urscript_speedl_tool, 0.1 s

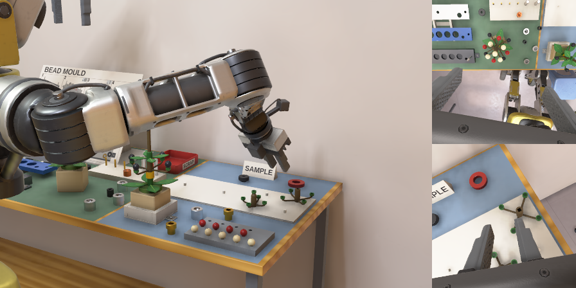R 155 424 1291, 43 79 44, 72 0 -69, 30. L -358 85 1405, 0 100 0, 74 0 -67, 110. Base. Camera 527, 0 28 96, 100 0 0

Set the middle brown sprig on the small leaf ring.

speedl(in_tool([0.031, 0.078, 0.157, 0.00, 0.00, 0.00]), a=5) # right
rq_move(186) # right
speedl(in_tool([0.000, 0.000, 0.000, 0.00, 0.00, 0.00]), a=5) # left
rq_move(0) # left
set_base([0.000, 0.000, 0.00])
